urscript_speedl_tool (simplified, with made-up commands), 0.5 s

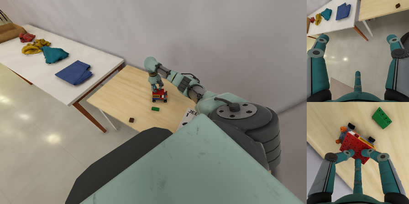R 30 629 572, 20 98 -1, -98 20 2, 21, tips 0 -19 147, 16 9 146, -15 9 147. L -564 262 -74, -9 66 74, 99 12 1, 142, tips 0 82 147, 71 -41 147, -71 -41 147. Base. Head -35 55. Camera 757, 0 82 58, 100 0 0

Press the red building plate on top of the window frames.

right: speedl(in_tool([0.000, -0.001, 0.008, 0.04, 0.00, 0.00]), a=5)
right: rq_move(217)
right: set_thumb([0.000, 0.000, 0.000])
right: set_index([0.000, 0.000, 0.000])
right: set_middle([0.000, 0.000, 0.000])
left: speedl(in_tool([0.000, 0.000, 0.000, 0.00, 0.00, 0.00]), a=5)
left: rq_move(0)
left: set_thumb([0.000, 0.000, 0.000])
left: set_index([0.000, 0.000, 0.000])
left: set_middle([0.000, 0.000, 0.000])
set_base([0.000, 0.000, 0.000])
set_head([0.00, 0.00])
